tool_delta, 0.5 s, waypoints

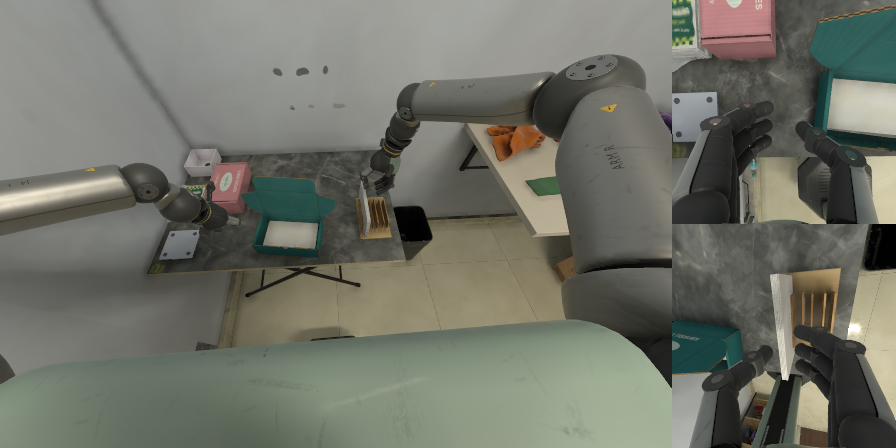R 127 576 531, -22 97 -2, 97 22 6, 24, tips 0 -22 145, 23 20 147, 0 20 147, -23 20 146. L -351 599 393, -6 91 40, 100 8 -4, 26, tips 0 23 145, 23 -20 146, 0 -21 146, -23 -21 147. Camera 751, 0 84 54, 100 0 0

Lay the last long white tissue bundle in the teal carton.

R490493549500501500499t500500500i500500500m500500500r500500500 L500500500500500500501t500500500i500500500m500500500r500500500
